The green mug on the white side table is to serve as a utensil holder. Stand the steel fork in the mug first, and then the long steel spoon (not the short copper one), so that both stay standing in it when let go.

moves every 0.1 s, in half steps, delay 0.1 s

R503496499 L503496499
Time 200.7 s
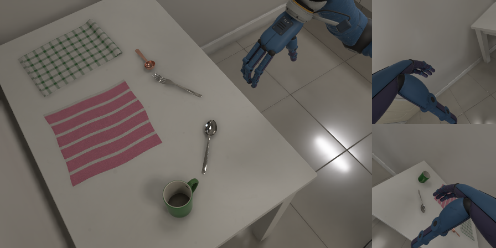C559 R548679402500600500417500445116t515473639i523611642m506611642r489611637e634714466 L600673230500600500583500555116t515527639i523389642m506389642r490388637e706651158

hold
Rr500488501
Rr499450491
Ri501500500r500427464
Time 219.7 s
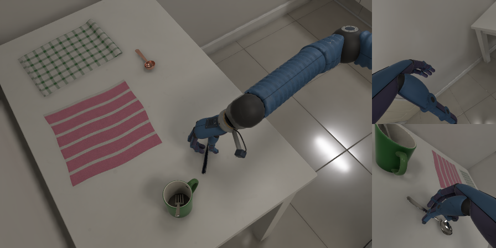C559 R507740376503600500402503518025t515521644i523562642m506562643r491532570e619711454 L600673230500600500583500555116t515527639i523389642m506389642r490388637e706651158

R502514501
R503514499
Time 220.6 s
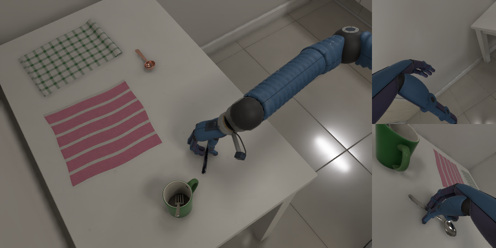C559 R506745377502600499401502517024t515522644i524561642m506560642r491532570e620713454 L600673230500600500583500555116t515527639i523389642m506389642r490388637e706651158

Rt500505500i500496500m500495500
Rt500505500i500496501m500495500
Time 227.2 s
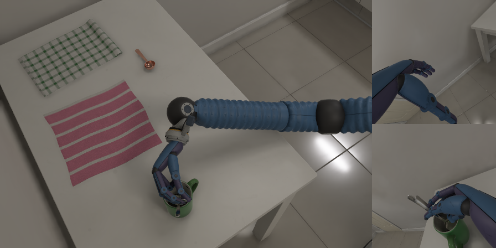C559 R489716329543527414410507457000t514532644i524550643m504545642r491535558e603738403 L600673230500600500583500555116t515527639i523389642m506389642r490388637e706651158

Rt500492501i500507500m500510500r500498504
Rt501490500i500509499m501513500r500497507
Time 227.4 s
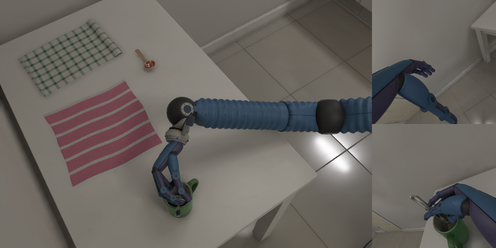C559 R489716329543527414410507457002t514531644i524551643m504546642r491535558e603738403 L600673230500600500583500555116t515527639i523389642m506389642r490388637e706651158

Rt501493500i500506500m502510500r500496508
Rt500498499r500499507
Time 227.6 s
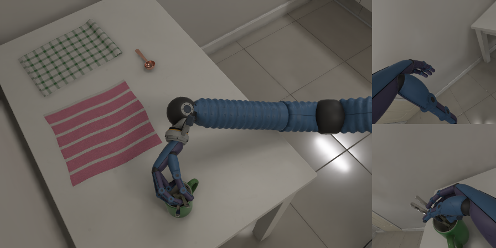C559 R489716329543527414410507457015t514525645i524556642m504554642r491533561e603738403 L600673230500600500583500555116t515527639i523389642m506389642r490388637e706651158

Rt500501500r500499506
Rt500502500
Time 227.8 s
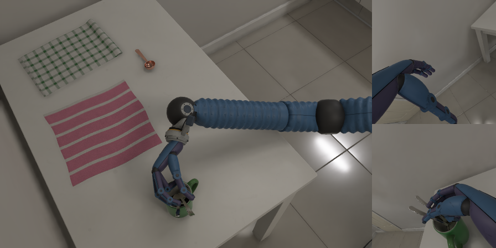C559 R489716329543527414410507457021t515523644i524559642m506558642r491532567e603738403 L600673230500600500583500555116t515527639i523389642m506389642r490388637e706651158

hold
Rr500500501
hold
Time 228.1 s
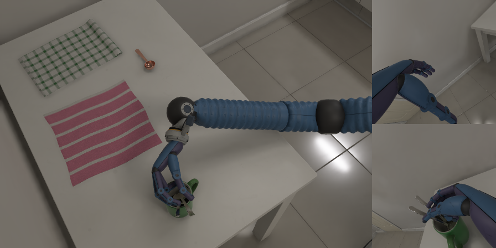C559 R489716329543527414410507457020t515524645i524559643m506558642r491531570e603738403 L600673230500600500583500555116t515527639i523389642m506389642r490388637e706651158

hold
R499488509t500496500i500503500m501504500
R492482521t500493500i500507500m501508500
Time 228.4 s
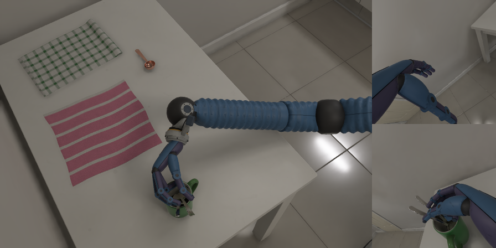C559 R488716329543527414410507457020t515524645i524559643m506558642r491531570e603738403 L600673230500600500583500555116t515527639i523389642m506389642r490388637e706651158

R486474534t500490500i500510500m500511500
R484466542t500489499i500511499m500511500
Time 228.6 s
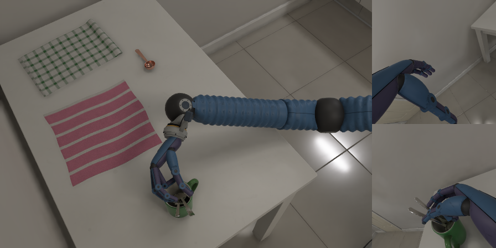C559 R487715331543527414410507457026t515521645i524562643m507562642r491531570e602737403 L600673230500600500583500555116t515527639i523389642m506389642r490388637e706651158

R480452551t500488499i500511500m500511500
R477442556t500489499i500510500m500510500
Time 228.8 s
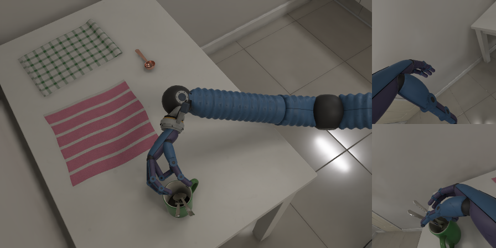C559 R485711337543527414410507457043t515513644i524570642m506571642r491531570e601733404 L600673230500600500583500555116t515527639i523389642m506389642r490388637e706651158

R477434556
R479430550
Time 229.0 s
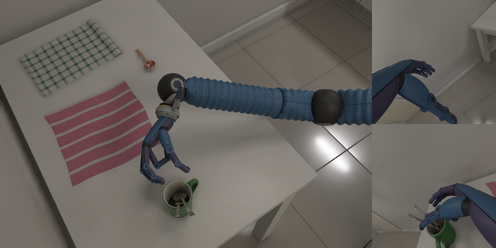C559 R482705344543527414410507457056t515506644i524577642m506577642r491531570e598728405 L600673230500600500583500555116t515527639i523389642m506389642r490388637e706651158

R481432542
R486438534
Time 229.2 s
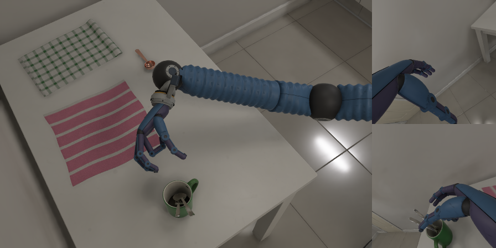C559 R479697349543527414410508457060t515504643i524579642m506579642r491531570e595722406 L600673230500600500583500555116t515527639i523389642m506389642r490388637e706651158

R493450524
R497462517
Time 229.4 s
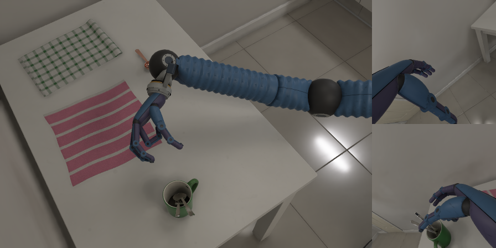C559 R478692352543527414410507457060t515504643i524579642m506579642r491531570e593716406 L600673230500600500583500555116t515527639i523389642m506389642r490388637e706651158

R499478509
hold
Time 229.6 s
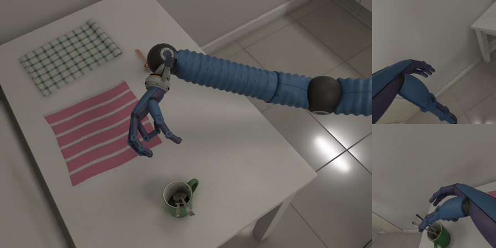C559 R477689354543527414410508457060t515504643i524579642m506579642r491531570e592713406 L600673230500600500583500555116t515527639i523389642m506389642r490388637e706651158

hold
hold
hold
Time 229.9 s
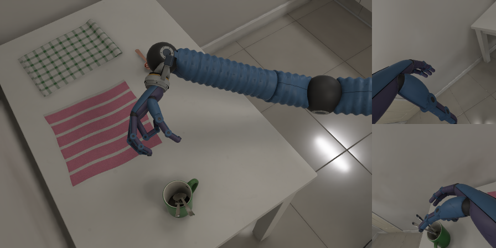C559 R477689354543527414410507457060t515504643i524579642m506579642r491531570e592713406 L600673230500600500583500555116t515527639i523389642m506389642r490388637e706651158

hold
Re500492500
R506496499
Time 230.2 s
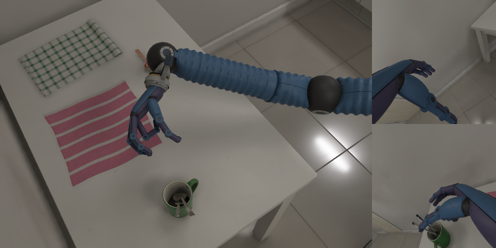C559 R477689354543527414410507457060t515504643i524579642m506579642r491531570e592713406 L600673230500600500583500555116t515527639i523389642m506389642r490388637e706651158

R506494499
hold
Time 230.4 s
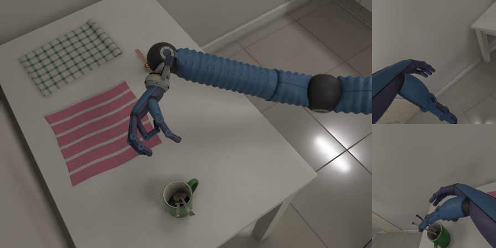C559 R477689354543527414410508457060t515504643i524579642m506579642r491531570e592712408 L600673230500600500583500555116t515527639i523389642m506389642r490388637e706650158

hold
hold
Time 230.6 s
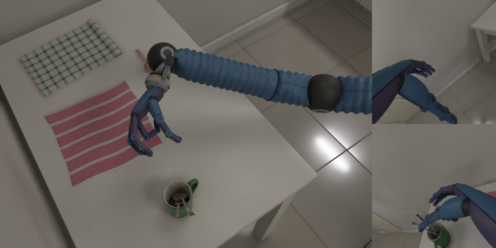C559 R477689354543527414410507457060t515504643i524579642m506579642r491531570e592713407 L600673230500600500583500555116t515527639i523389642m506389642r490388637e706651158

hold
hold
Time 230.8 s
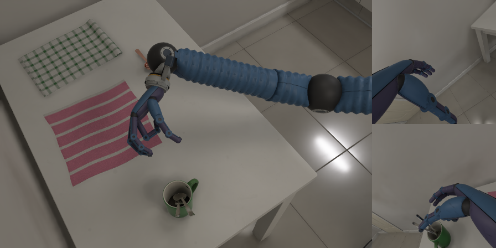C559 R477689354543527414410507457060t515504643i524579642m506579642r491531570e592713407 L600673230500600500583500555116t515527639i523389642m506389642r490388637e706651158

hold
hold
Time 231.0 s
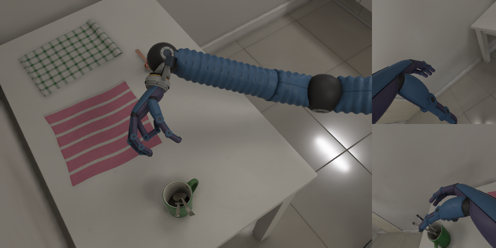C559 R477688354543527414410507457060t515504643i524579642m506579642r491531570e592713407 L600673230500600500583500555116t515527639i523389642m506389642r490388637e706651158

hold
hold
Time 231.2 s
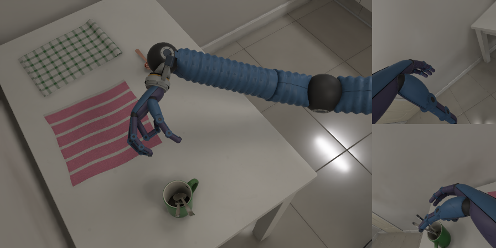C559 R477689354543527414410507457060t515504643i524579642m506579642r491531570e592713407 L600673230500600500583500555116t515527639i523389642m506389642r490388637e706651158

done
